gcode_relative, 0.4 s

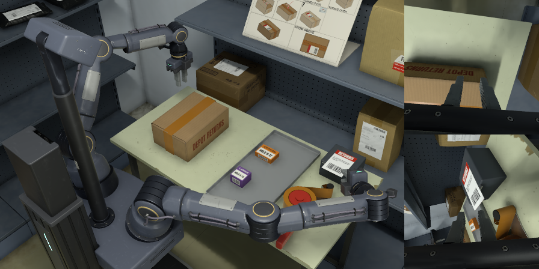R 538 -586 130, 62 66 -43, -30 -31 -90, 22. L 580 178 167, -1 0 -100, 100 3 -1, 28. Base. Camera -490 -941 1218, 54 52 -66, 66 -75 -5

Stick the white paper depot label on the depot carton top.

T1 G91 G1 X2.5 Y-1.6 Z-0.7 A1.0 B-1.0 C-0.7 S21.8
